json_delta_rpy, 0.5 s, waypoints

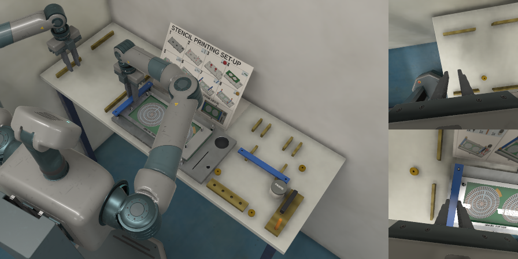R 597 166 68, -4 1 -100, -19 -98 0, 23. L 566 430 158, 0 0 -100, 98 -19 0, 29. Base. Camera -203 -545 1339, 50 26 -83, 46 -89 0

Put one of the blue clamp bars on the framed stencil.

{"right": {"position": {"x": -0.3, "y": 0.0, "z": -13.0}, "grip": 0.12}, "base": {"forward": 0.0, "left": -0.1, "turn_left": 0.0}}
